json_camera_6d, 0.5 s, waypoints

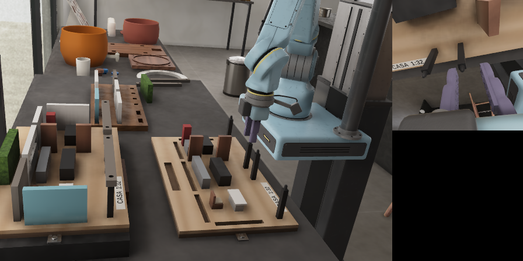R 139 15 1014, -11 91 39, -22 -41 89, 29. Base. Camera 508, 11 -91 -40
{"arm": {"position": [0.139, 0.015, 1.014], "rotation": [-0.969, -0.014, -0.247, -0.220, -0.406, 0.887], "gripper": 0.029}, "base": [0.000, 0.000, 0.000]}

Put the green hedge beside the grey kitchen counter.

{"arm": {"position": [0.101, -0.030, 1.061], "rotation": [-0.993, -0.092, -0.076, -0.034, -0.397, 0.917], "gripper": 0.029}, "base": [0.000, 0.000, 0.000]}
